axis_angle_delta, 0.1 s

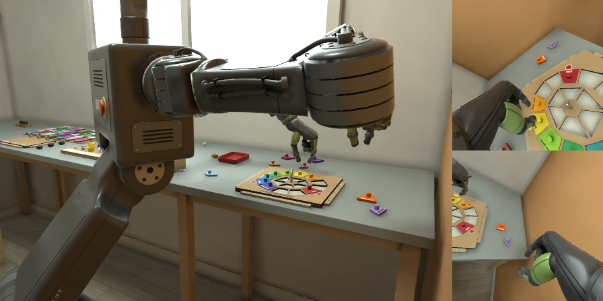R 427 -310 221, 1 0 -100, 100 0 1, 13, tips 15 27 124, 15 67 125, 7 44 74, -10 40 66, -22 39 60. L 582 35 76, 1 -1 -100, -58 81 -1, 11, tips 15 -29 124, 16 -65 125, 7 -43 70, -10 -40 62, -22 -40 55. Base. Camera -195 -800 372, 48 85 -23, 87 -49 0

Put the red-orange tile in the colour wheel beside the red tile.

right position: 0.0 0.1 0.1; rotation: -0.98 -0.16 0.08 0.1; gripper: 1.3; thumb: 0.0 0.0 0.0; index: 0.0 0.0 0.0; middle: 0.0 0.0 0.0; ring: 0.0 0.0 0.0; little: 0.0 0.0 0.0
left position: -1.8 5.9 0.1; rotation: -0.01 0.04 1.00 13.4; gripper: 1.2; thumb: 0.0 0.0 0.0; index: 0.0 -0.1 0.0; middle: -0.1 0.0 0.4; ring: 0.0 -0.1 0.2; little: 0.1 0.1 0.4
base: 0.0 0.0 0.0
